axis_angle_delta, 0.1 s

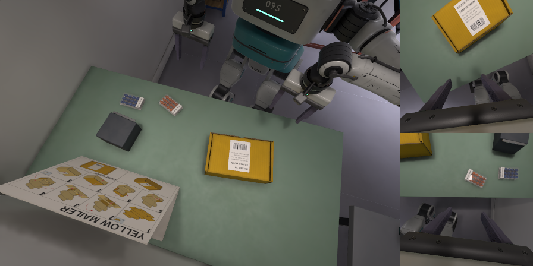R 350 -186 895, 11 -5 -99, 18 -98 7, 90. L 339 220 893, 1 0 -100, 0 -100 0, 90. Base. Camera 758 142 1501, -28 -20 -94, -57 82 0

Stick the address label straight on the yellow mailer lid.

right position: -1.0 -3.2 -0.3; rotation: 0.26 0.50 -0.82 11.5
left position: 0.0 0.0 0.0; rotation: 0.34 0.93 0.17 0.1
base: 0.0 0.0 0.0
